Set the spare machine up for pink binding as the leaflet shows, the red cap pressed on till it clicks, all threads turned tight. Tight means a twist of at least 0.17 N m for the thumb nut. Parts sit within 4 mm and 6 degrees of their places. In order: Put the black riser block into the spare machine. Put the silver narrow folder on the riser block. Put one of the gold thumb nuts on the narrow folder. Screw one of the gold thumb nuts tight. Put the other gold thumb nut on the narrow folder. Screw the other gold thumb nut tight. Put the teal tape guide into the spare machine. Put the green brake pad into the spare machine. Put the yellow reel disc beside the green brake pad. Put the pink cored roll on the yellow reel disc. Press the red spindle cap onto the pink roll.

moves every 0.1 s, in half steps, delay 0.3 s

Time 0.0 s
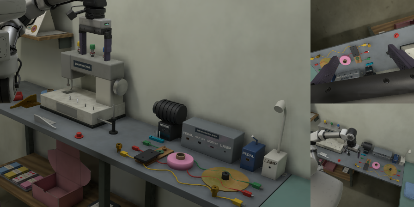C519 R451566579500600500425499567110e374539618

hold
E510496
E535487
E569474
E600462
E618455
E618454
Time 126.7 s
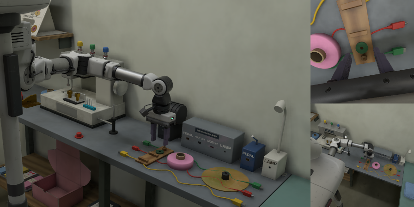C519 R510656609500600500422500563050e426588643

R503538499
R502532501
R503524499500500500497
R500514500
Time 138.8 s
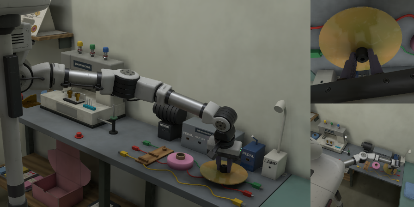C519 R566657566515594531409501541026e476589582

R418452574499496502500
R417458576
R414462577
R413466578499498502500
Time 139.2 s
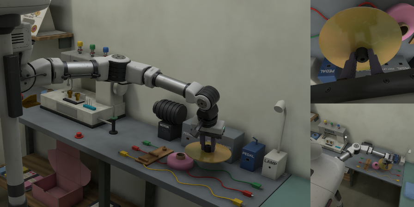C519 R552645580515594531408501540026e467582606

R411470577e418480579
R411472577500498500500e411488575
R410474579500498500500
R410476579
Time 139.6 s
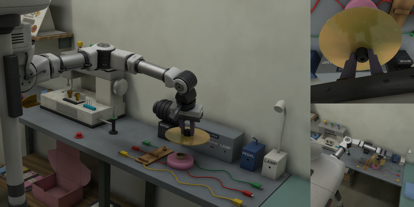C519 R534637597514594531408501538026e452576626

R411480577499496502500
R411480577
R411480577
R410484576502498501500e390492532
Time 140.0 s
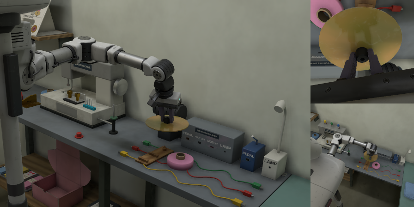C519 R515632613514594531407501537026e432572641

R410486576e387496525
R411488577500498500500e387496516
R411488577500496500500e387494509
R410492576
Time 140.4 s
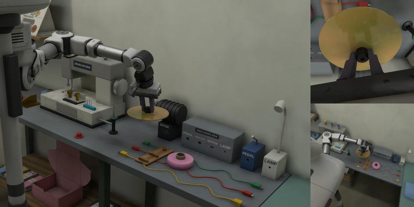C519 R496629630512594532407500536026e409569649

R410492576
R416498571500498500500
R426502561
R445506544502498501500
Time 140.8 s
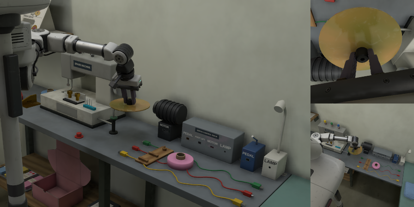C519 R477627646512594532406500534026e385569652

R465508528
R484506511
hold
hold
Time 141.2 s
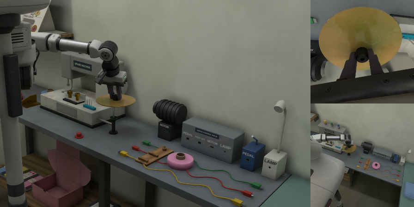C519 R463628658511594532406500533026e366569649

R500498500
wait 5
R498510499499500502500e499512502
R498520499
R501524498
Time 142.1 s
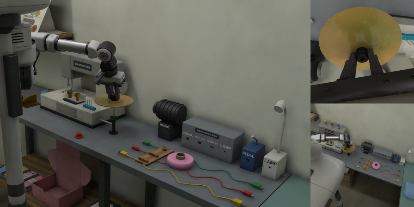C519 R461628659511594533406500533026e364569648

R501526498
R501532498
R499542497
R499550497
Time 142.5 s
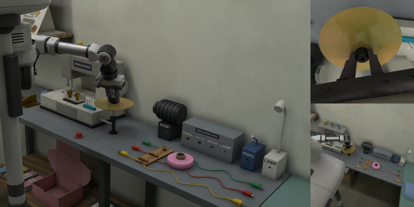C519 R461632659510594532406499533026e364571649

R499552497
R501542498
R501530498
R499516497
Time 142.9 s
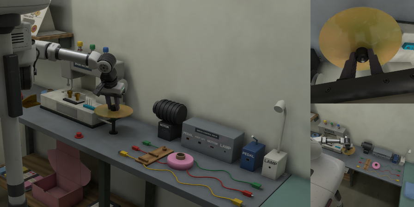C519 R461642659510594533406499533026e365575649

R499504497498500499500
hold
hold
R499500497499500502516
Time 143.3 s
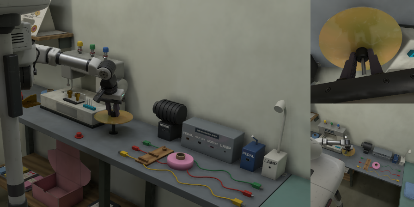C519 R461647659510594533406499533026e365578649

hold
hold
R499496497
R499482495
R496466491
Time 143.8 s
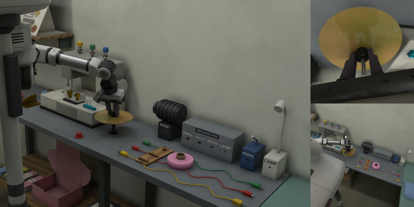C519 R461647659510594532405499533026e365578649

R490462462496500500500
R485466428489502503500e492488498
R494468401485504505500e510496503
R510472390481506508503
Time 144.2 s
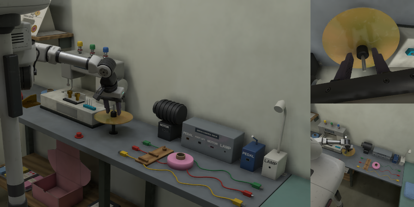C519 R461644658510594532406499533042e365576649

R535478388479506508500
R552486394476506509505
R569492404479506508500
R579498412481506508500
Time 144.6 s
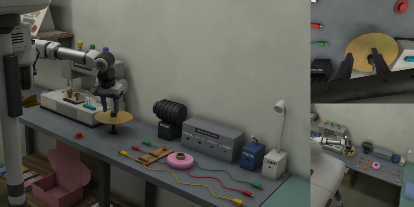C519 R460637639508597522406500535042e367574650

R588502420485504505500e620516498
R594506428491504504505e624516488
R597510435495502501500e623512478
R601512441e614510473
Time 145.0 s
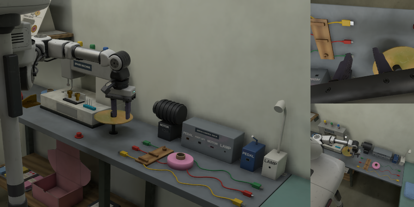C519 R474635618503600507408500539047e389575652

R602516447
R604520451498500499503
R605528453497500501500
R605530458
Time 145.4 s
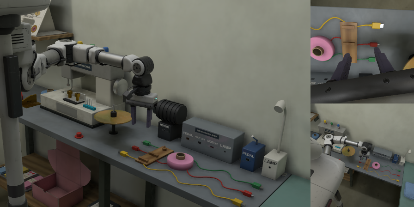C519 R494637603501600502409500540052e415578648

R595536462498500499500
R581538470498500499500
R557536483
R533530492
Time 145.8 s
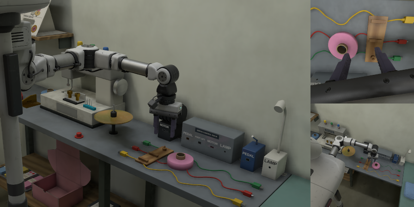C519 R517642593500600501408500540055e437580638

R513518498500500500500
hold
hold
hold
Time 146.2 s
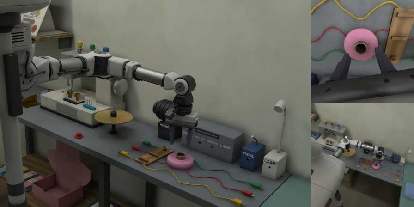C519 R529649588500600500408500540055e448584629

R502514501
R502530501501502498500
R502540501
R502538501
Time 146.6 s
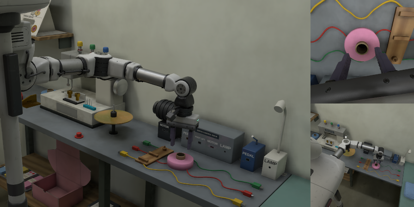C519 R530650588500600500408500540055e448585629

R502532501501500498500
R500526500501500498495
R500516500
hold
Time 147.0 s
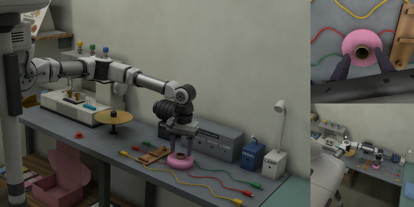C519 R530658588500600500409500541055e449588628

hold
R500500500500500500495
hold
R500500500500500500495
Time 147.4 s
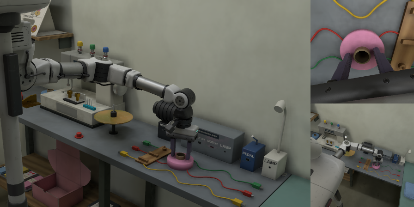C519 R530660588501600501409500541050e449590628

hold
R500500500500500500495
hold
R500500500500500500495
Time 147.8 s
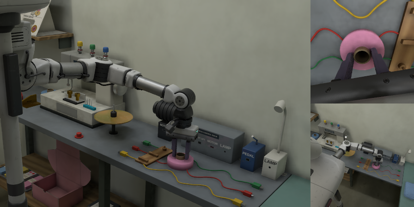C519 R530660588501600501409500541040e449590628

hold
R500498500
R500482500
R493462503e495486509
R474444520e476480525
R456434539500502500500
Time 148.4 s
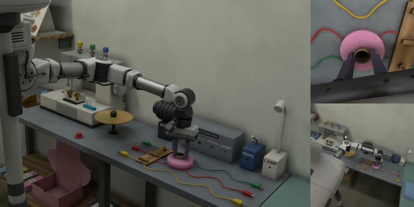C519 R530660588501600501409500541035e449590628

R439430559500504500500
R425436570499506502500
R420442578499506502500
R418446582499506502500
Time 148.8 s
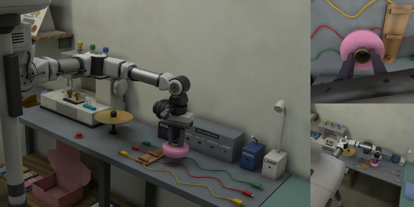C519 R524648594501600501409501542034e443585633

R419450584500506500500
R418456586500506500500
R417458588499504502500e399486528
R417460588499502502500
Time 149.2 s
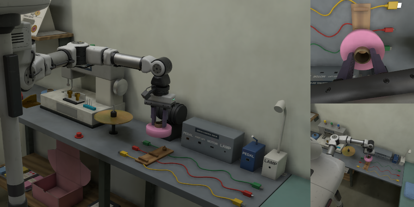C519 R507636610501600500411501546034e425578645

R417464588
R416466589
R414470588
R417474588
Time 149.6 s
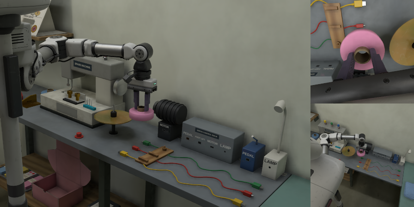C519 R489627629501600500412501548034e403575651

R422482584
R429490576
R446504554
R466512533
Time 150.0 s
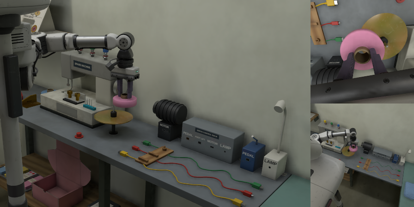C519 R471621648501600499412501548034e382572652

R486510515
R497504505
hold
hold
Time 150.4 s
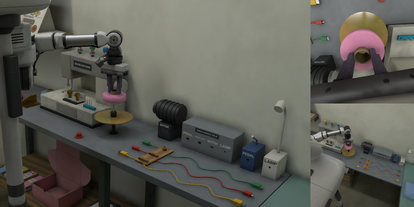C519 R461622658500600499412501548034e371573650

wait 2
R500514500500502500500
R498530499
R499544497
R499548497
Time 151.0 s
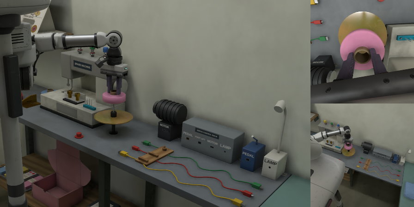C519 R461622658500600499412501548034e370573650

R501542498e501526503
R501530498e501520503
R500522500e503516499
R500520500
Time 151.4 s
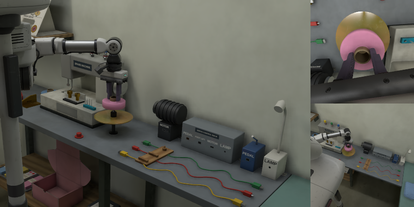C519 R461631658500600499413501549034e370577650

R500520500
R500522500
R500518500
R500516500
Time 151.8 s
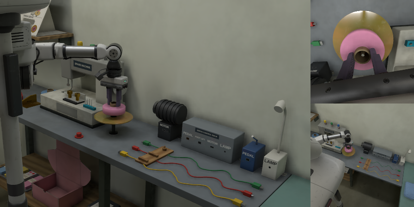C519 R461636658500600499413500549034e370581650

hold
hold
R500500500
hold
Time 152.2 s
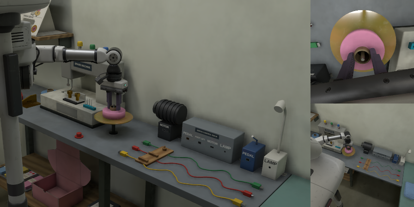C519 R461641658500600499413501549034e370583650

hold
hold
R500500500500500500516
R500500500500502500500
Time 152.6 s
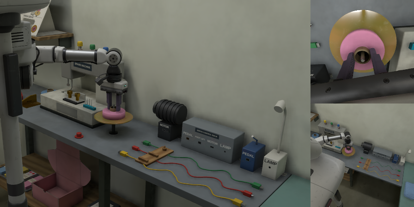C519 R461641658500600500413500549034e370583650

hold
R500496500500500500500
R498482499500498500500
R494468494
R473464479500496500496
R447474461500494500500
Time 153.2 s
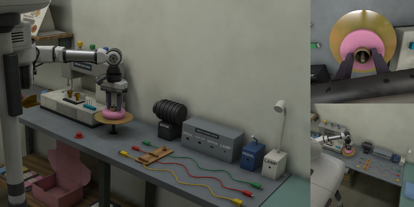C519 R461641658500600500413500550049e370583650

R421500453500494500495
R407524453500494500495
R402546457500494500500
R406558462500494500495e403536451
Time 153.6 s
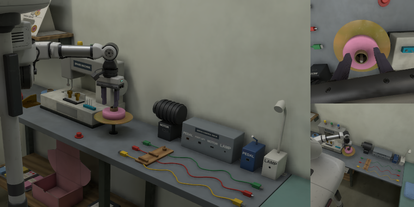C519 R455635653500600500412500547047e364579649

R420566470500496500500
R437566481500496500500
R459554491
R476540497
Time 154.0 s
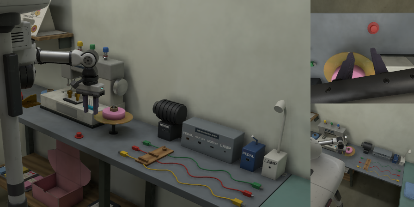C519 R435643645500600501410500543037e344584640

R491522499
hold
hold
R499498502
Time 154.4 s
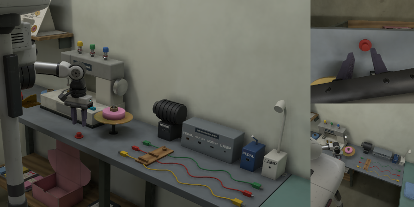C519 R425655642500600501409500542037e334589633

R499502502
R500516504500498500500
R499530506
R499540506499498502500
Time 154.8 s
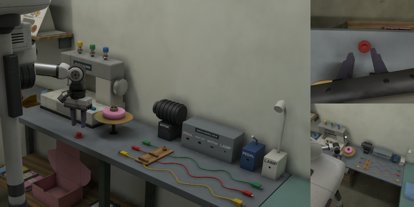C519 R425656642500600501409500542037e334589633

R499542506
R501536505e507522500
R500526504502500501463e504522498
R499516502e504510500
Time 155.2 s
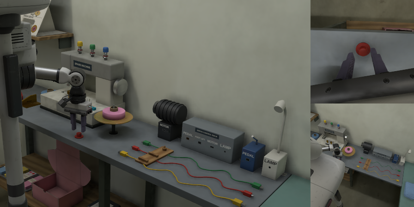C519 R424662643499600500408499540037e335592633

R499508502500500500500
hold
R500500500
hold
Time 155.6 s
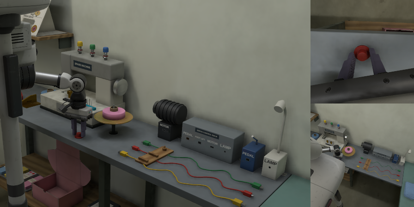C519 R424667644499600501409499540025e335595633

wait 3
R500484500
R501464498
R507440500
R518422501500502500500
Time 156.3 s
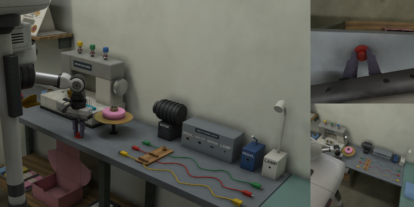C519 R424667644499600500409499540020e336595633

R537410508500504500500e533464527
R555406517500504500500
R568410527500504500500
R575416534498504499500
